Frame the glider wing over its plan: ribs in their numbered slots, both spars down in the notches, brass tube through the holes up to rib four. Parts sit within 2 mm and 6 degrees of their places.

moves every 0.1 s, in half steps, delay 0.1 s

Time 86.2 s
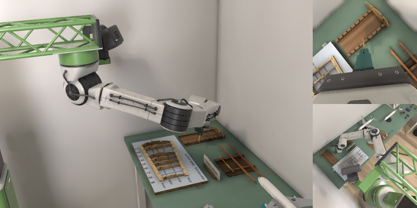C523 R544690601514586549596499473002e512617500

R448502404497534503500
R446502406499536502500
R446502406499540502500
R444500407498544500500
R442500407500548500500
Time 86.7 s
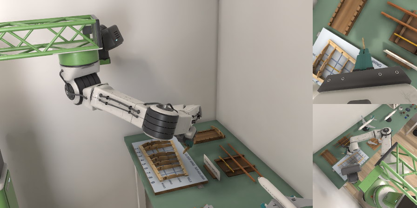C523 R529691575529587541582500443002e499611478

R440500408502556500500
R438500408501562498500
R442506415501562496500
R446516423501558496500
R462528445501542498500
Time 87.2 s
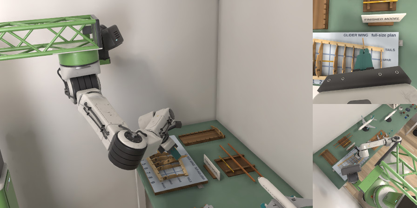C523 R513692551548585522542500409002e474623459

R481540474500520500500
R496536493
hold
hold
hold
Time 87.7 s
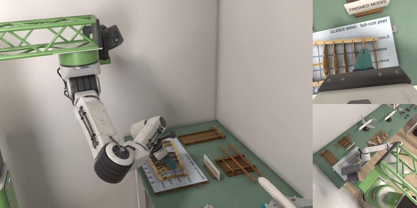C523 R509699546551585516529500404002e463632457

R500502502
R500506502
R500508500
R500510500
R498508500
R496506499
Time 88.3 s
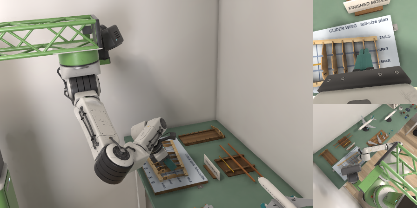C523 R509701546551585516529500404002e463633457

R496504499
R498506499498500500500
R500508498
R500508500499500502500
R500508500499500504500
